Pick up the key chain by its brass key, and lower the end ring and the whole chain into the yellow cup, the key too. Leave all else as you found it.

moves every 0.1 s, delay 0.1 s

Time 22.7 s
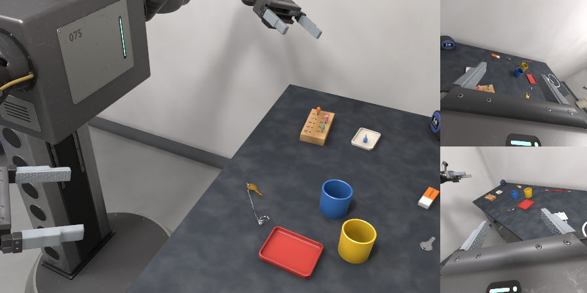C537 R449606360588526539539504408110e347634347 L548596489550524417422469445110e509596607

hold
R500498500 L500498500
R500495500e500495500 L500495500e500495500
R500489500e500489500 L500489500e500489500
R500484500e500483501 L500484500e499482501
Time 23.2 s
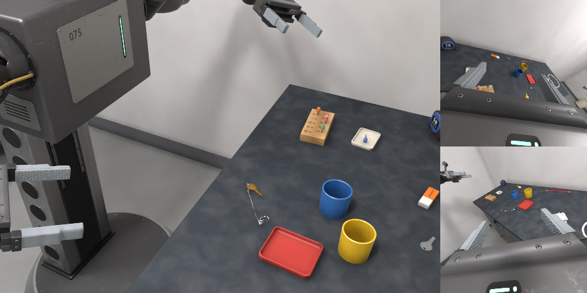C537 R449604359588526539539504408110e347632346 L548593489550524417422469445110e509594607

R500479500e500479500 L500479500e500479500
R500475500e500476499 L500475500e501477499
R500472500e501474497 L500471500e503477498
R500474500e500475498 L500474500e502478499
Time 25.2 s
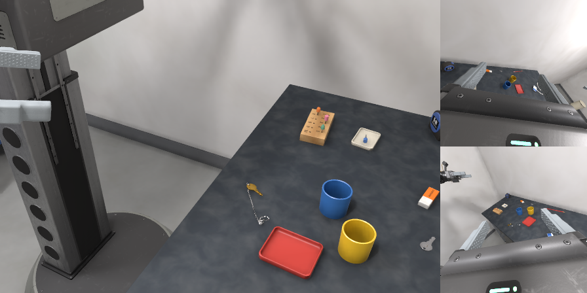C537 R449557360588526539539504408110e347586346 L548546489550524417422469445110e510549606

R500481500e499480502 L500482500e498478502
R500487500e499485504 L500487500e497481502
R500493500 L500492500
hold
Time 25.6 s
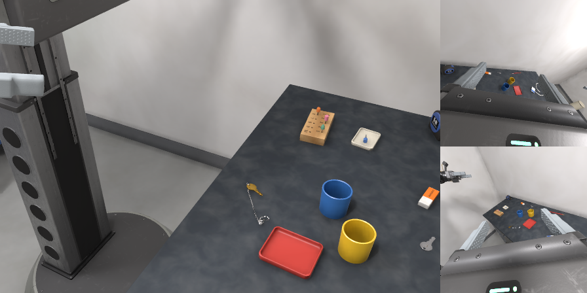C537 R449551360588526539539504408110e347579347 L548541489550524417422469445110e509541607

L500500500
R500499500
hold
hold
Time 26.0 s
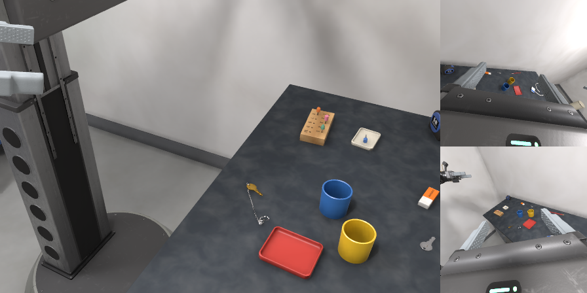C537 R449551359588526539539504408110e347579346 L548541489550524417422469445110e509542607

R507504499500502501500
R517511497500505501500
R530519496500508502500
R539526496501511503500
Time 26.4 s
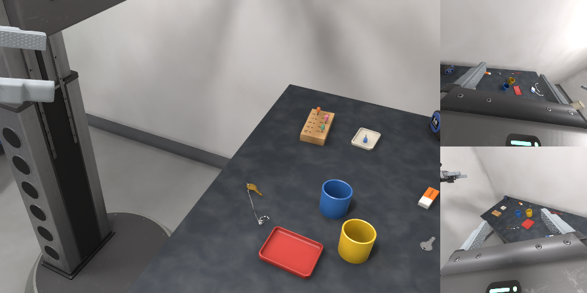C537 R455555359590527534534505406110e349580346 L548541489550524417422469445110e509542607

R544530498501513505500
R544532500500515505500
R543533504500516505500
R541535508501516504500
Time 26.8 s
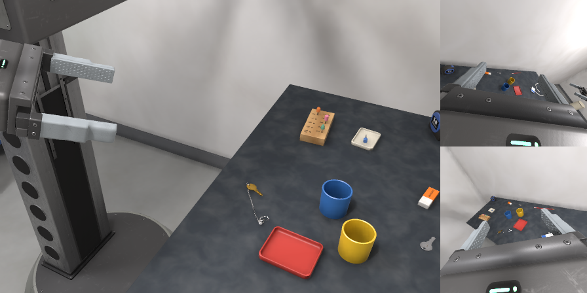C537 R472568359593533517515508401110e359581341 L548541489550524417422470445110e509542607

R538536512501516505500e546524500
R536537516501517505500
R533536520500517505500
R530536525500517505500
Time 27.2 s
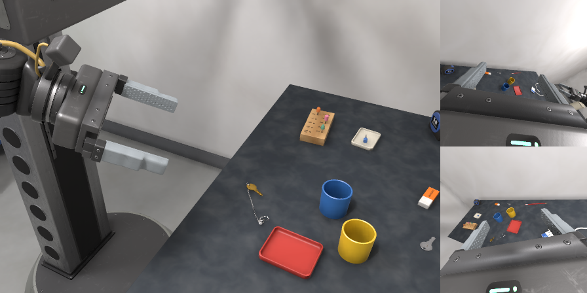C537 R487583364592539496492509401110e379592343 L548541489550524417422469445110e509542607

R527535529501516505500e558515509
R523533530501515505460e557502503
R516525524500511504460e548486493
R511514518500506502460e536471482
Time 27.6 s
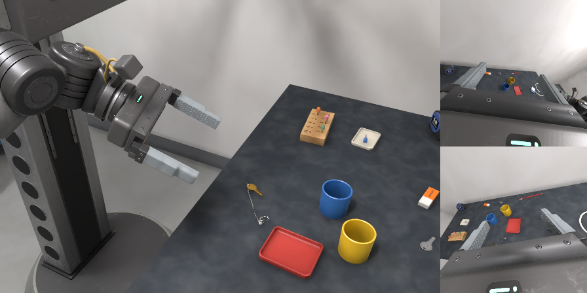C537 R497596376587545478472509405108e401595345 L549541489550524417422469445110e509542607

R506512512500504502460e524456472 L499499500
R504512510501504502463e518458475
R503513509500505502500e514471485
R504513511501504502500e512491497
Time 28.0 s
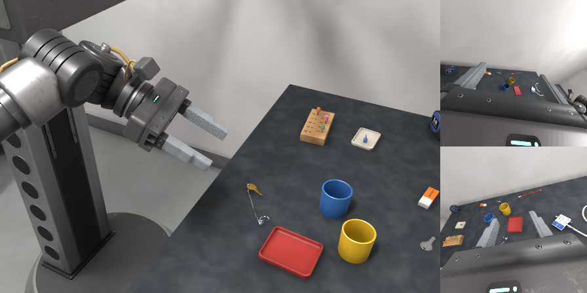C537 R499600380584547472465508407056e410580337 L548541489550524417422470445110e509541607

R507518517501506503500e519513512
R511525527501510504500e531531531
R514531537500513505500
R514533540500513504500
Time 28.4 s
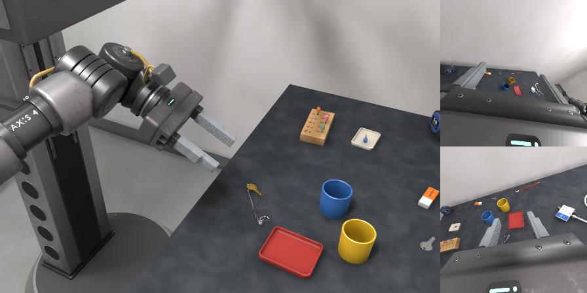C537 R503610389577551462453507412056e421590347 L548540489550524417422470445110e509541607

R514532540501513504500
R514533540501513504500
R514533539501513504500
R514533538500512504500
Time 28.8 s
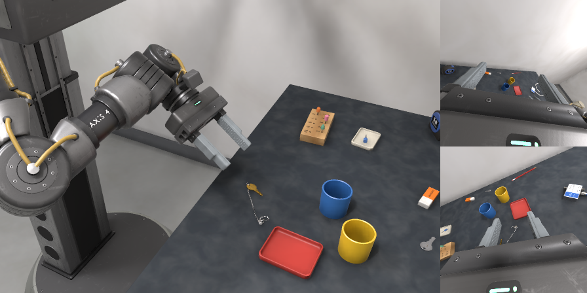C537 R509623405566555450437505422056e437600367 L548541489550524417422469445110e509541607

R516532536501511504500
R518533536501511504500
R518530531501510504500
R515526525501508503500
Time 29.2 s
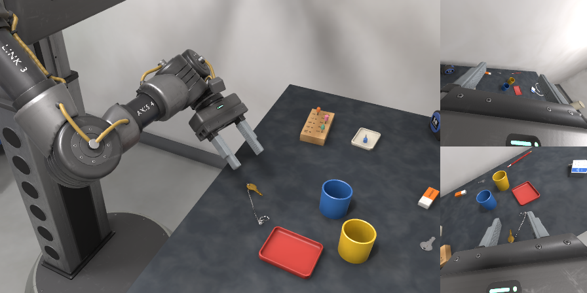C537 R516636419555559440426501433056e448603387 L548541489550524417422469445110e509541607

R512520517501506502500
R508513511
R505506505500501501500
hold
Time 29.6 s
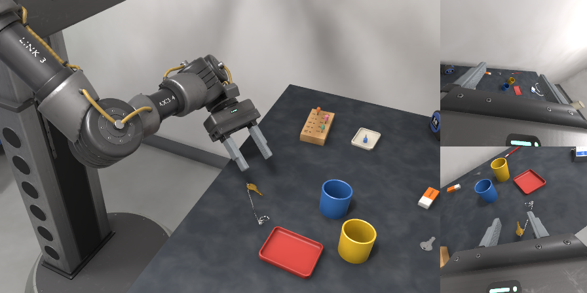C537 R520642424550560437422500438056e452602395 L548541489550524417422469445110e509541607

hold
hold
R501509497501500500460
R503519494501499500460
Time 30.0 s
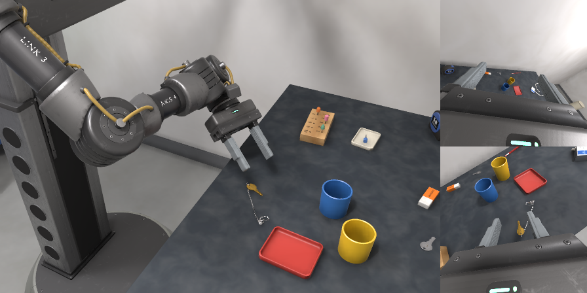C537 R520643424550560438422500438056e452602395 L548541489550524417422469445110e509541607

R504527491500498500460
R504528492500498500473 L500500499
R503526495
R502522498501499500500
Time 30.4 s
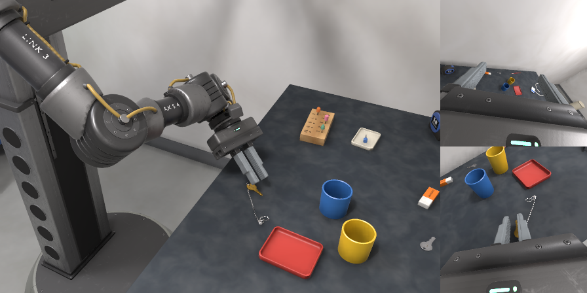C537 R522654421551560438423500436015e454600394 L548541489550524417422469445110e509541607

R500517499
R499512499
R499507500
hold
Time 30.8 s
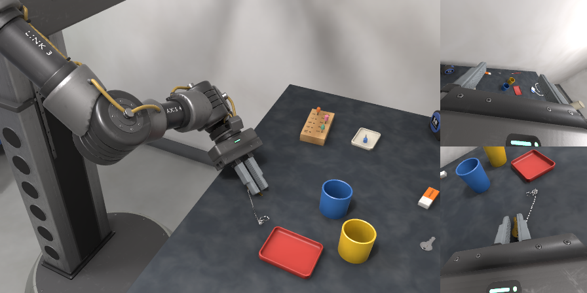C537 R522658420552560439423500436015e455599395 L548540489550524417422469445110e509541607

hold
hold
R500503500
R500502500501500500485
hold
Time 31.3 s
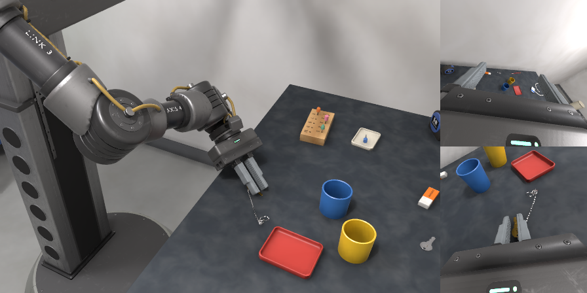C537 R522658420552560438423500436015e455599395 L548541489550524417422469445110e509541607

hold
R501502501
hold
hold
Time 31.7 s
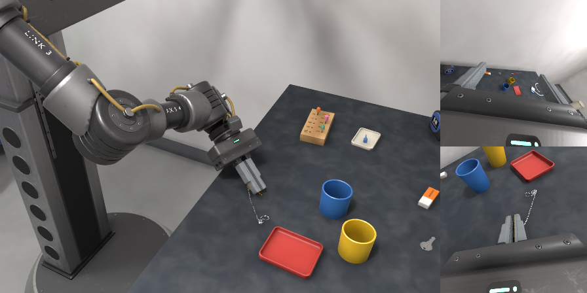C537 R522658420552559438423500436006e455599395 L548540489550524417422470445110e509541607

hold
R500496500501499501500
R501488500
R502478499501498500500
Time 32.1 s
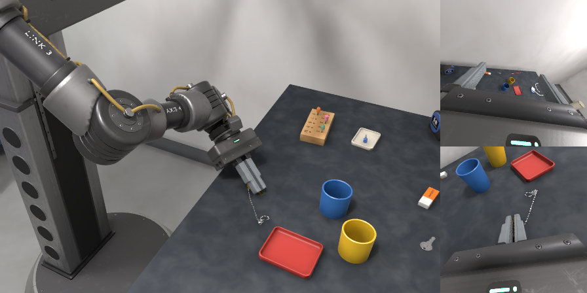C537 R522657421552560439424500435005e455599394 L548541489550524417422469445110e509541607

R502471500500496500500
R502463499500495500500
R503458498500494500500
R505453497500493500500
